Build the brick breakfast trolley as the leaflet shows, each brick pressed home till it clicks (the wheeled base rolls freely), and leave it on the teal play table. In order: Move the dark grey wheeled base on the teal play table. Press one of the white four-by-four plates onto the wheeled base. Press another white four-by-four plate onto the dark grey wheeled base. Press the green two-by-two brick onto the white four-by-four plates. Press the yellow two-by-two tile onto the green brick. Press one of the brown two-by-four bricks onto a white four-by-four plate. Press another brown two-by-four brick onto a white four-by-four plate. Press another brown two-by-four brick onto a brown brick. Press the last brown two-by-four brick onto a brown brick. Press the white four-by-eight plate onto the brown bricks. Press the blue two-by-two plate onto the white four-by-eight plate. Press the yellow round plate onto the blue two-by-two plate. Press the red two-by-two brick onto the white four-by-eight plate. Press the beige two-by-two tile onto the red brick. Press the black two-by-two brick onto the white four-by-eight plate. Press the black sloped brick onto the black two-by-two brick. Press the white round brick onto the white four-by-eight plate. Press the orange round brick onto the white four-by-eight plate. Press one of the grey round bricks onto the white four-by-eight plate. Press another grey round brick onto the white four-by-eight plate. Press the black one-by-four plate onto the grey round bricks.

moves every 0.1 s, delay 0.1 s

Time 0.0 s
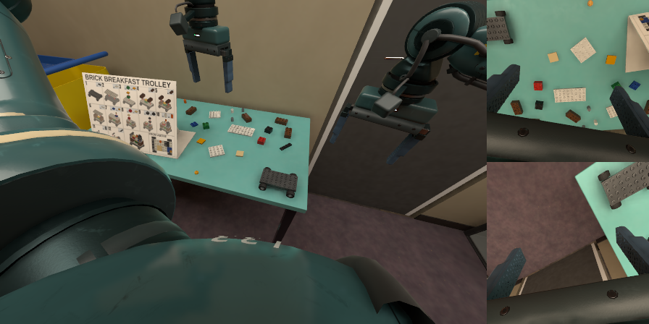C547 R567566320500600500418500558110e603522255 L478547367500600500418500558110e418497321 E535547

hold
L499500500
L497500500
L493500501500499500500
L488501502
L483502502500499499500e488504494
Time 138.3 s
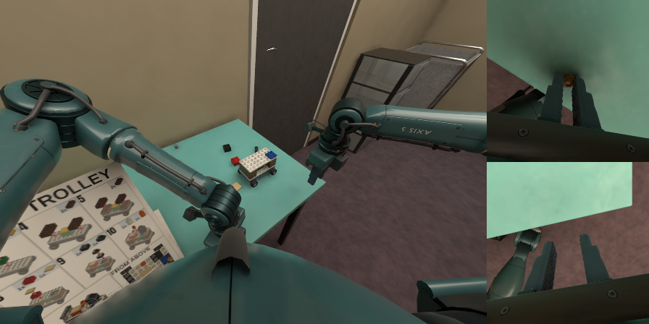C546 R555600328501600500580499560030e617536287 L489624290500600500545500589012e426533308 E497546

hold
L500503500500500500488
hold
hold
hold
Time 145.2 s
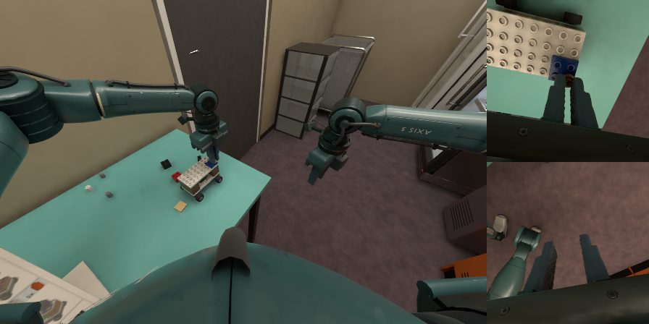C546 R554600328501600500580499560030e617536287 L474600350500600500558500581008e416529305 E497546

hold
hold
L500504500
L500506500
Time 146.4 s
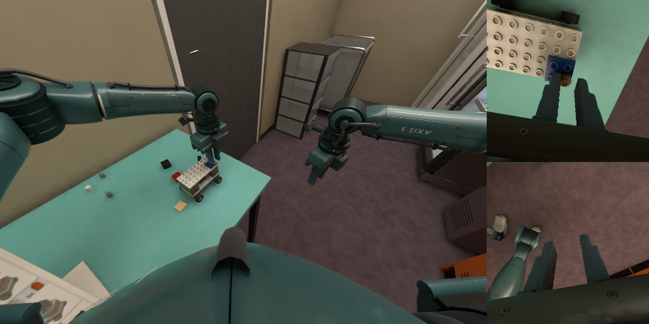C546 R554600328501600500580499560030e617536287 L474600350500600500559500581018e416529305 E497546

hold
hold
hold
hold
L500492500
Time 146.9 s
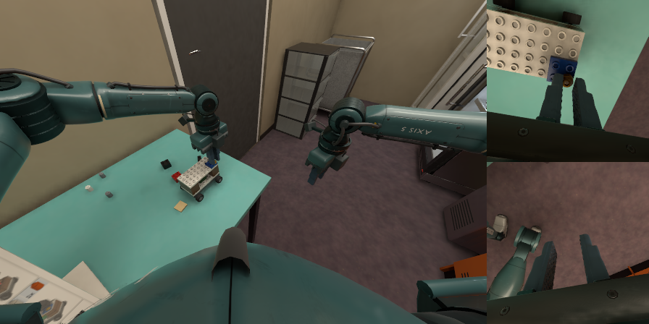C546 R555600328501600500580499560030e617536287 L474600350500600500559500581013e416529305 E497546

L498486500
L488487500500501500500
L475495500500502500533e482495492
L463503500500503500500e474498488
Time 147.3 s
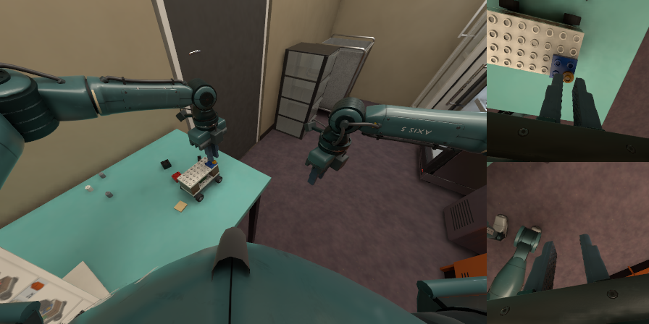C546 R554600328500600500580500560030e617536287 L471596350500600500560500580013e412527303 E497546

L456509500500504500500e470503486
L453513500500504500500e470507485
L454516500500503500500e473507485
L457518500500503500500
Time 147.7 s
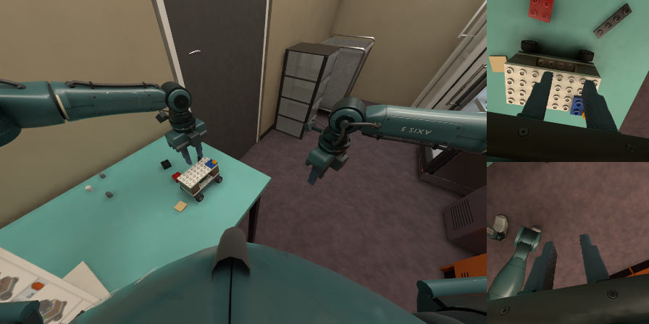C546 R555600328501600500580500560030e617536287 L452600350501600500564499577045e400529297 E497546

L461520500500504501500
L470523500500503501500
L480523500500502500500
L490520500
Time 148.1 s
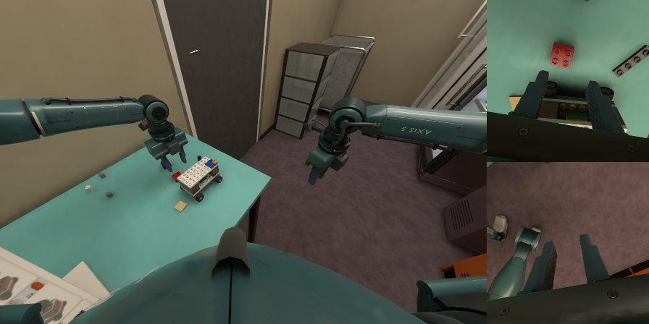C546 R555600328501600500580499560030e617536287 L438609350500600500567500574046e393534293 E497546

L496515500
L500509500
hold
hold
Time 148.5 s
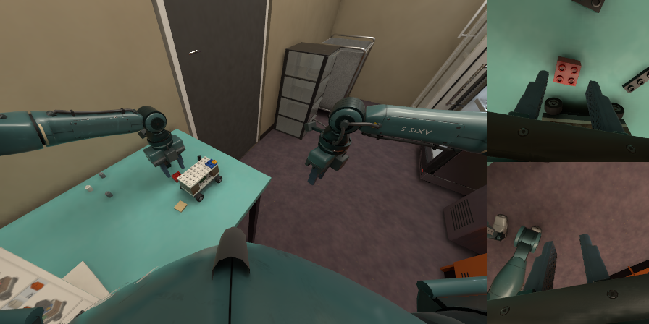C546 R555600328501600500580499560030e617536287 L436615350500600500568500574046e393536293 E497546

hold
L500507499
L499514498
L499517498
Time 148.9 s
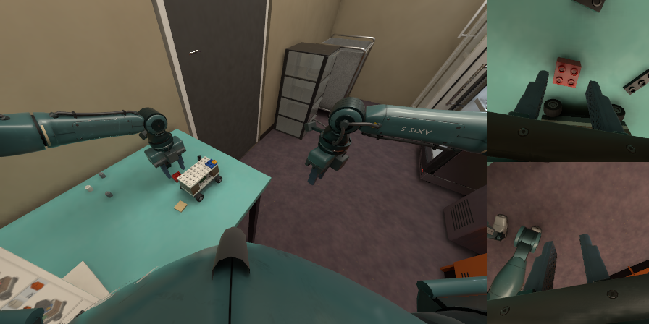C546 R554600328501600500580499560030e617536287 L436616350500600500568500574046e393537293 E497546

L499515500e502505503
L500511500e503502503
L500507500
L500504500
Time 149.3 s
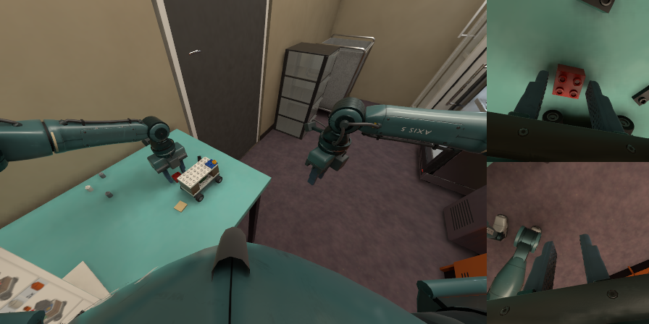C546 R554600328501600500580499560030e617536287 L436622349500600500567500574046e394539294 E497546

hold
hold
L501499500500500500460
L501499500500500500460
L500500500500500500460
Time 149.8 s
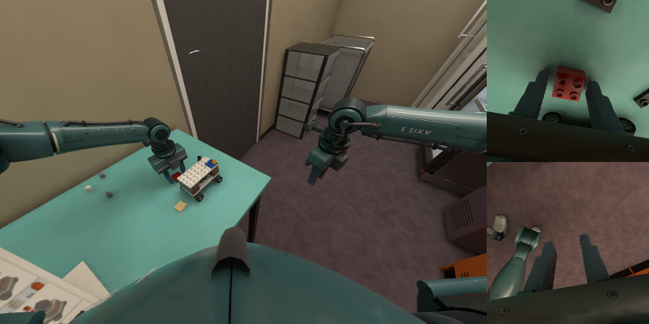C546 R554600328501600500580499560030e617536287 L436623350500600500567500574041e394539294 E497546

L500500500500500500463
hold
hold
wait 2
L500482500
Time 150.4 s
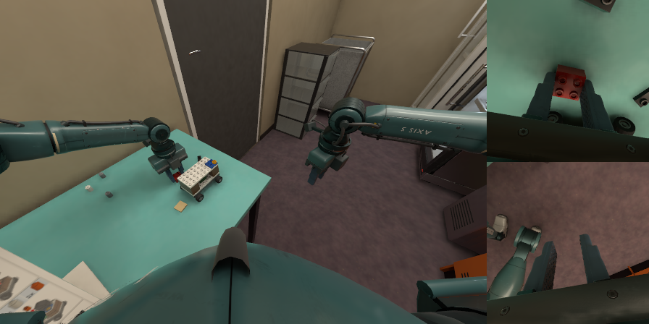C546 R554600328501600500580499560030e617536287 L436623350500600500567500574030e394539294 E497546

L500464500500499500500
L504453498500498500500
L511454494499497500500e499476497
L522461489499496500500
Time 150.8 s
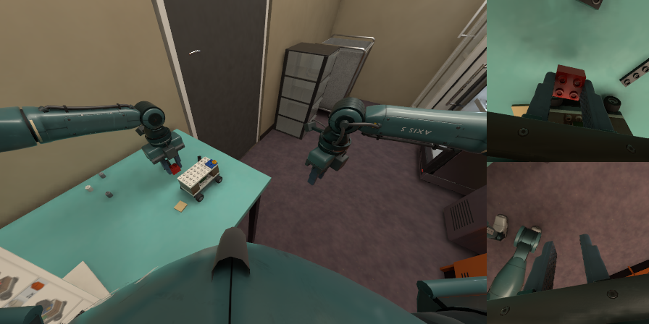C546 R555600328501600500580499560030e617536287 L438606348500600501566499576030e393531292 E497546

L532470483500495501500
L538481480500495501500
L540489480499496500500
L536496481499497499500e515492509
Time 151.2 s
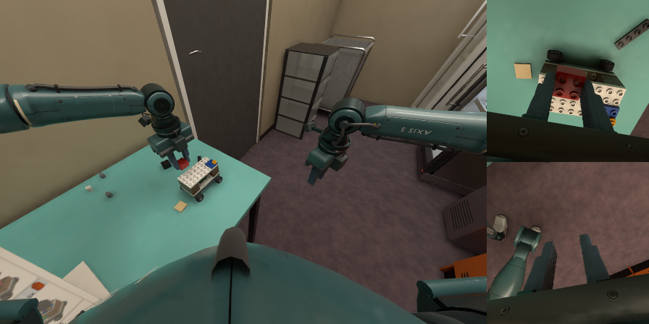C546 R554600328501600500580499560030e617536287 L453596341499600500560500580030e397526294 E497546

L530500485500497499500e514493508
L519505490e509500506
L509509495
hold
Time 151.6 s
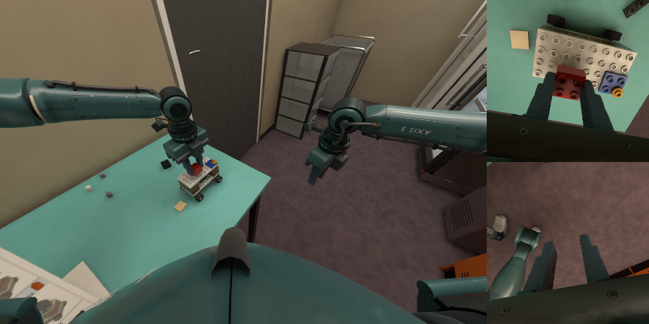C546 R554600328501600500580499560030e617536287 L462598336500600501558500581030e401525297 E497546

L501503500
hold
L500500500
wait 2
L500503501
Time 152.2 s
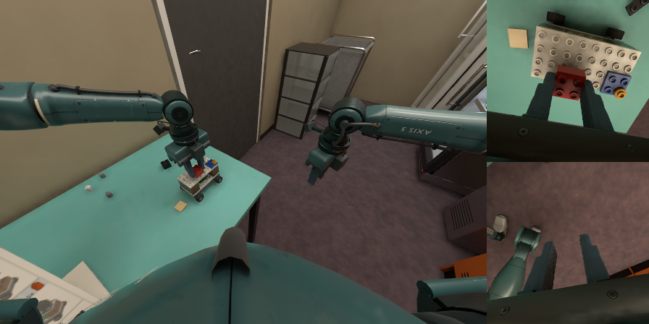C546 R555600328501600500580499560030e617536287 L462598336500600500558499581030e401526297 E497546

L499506501
L499505501
hold
hold
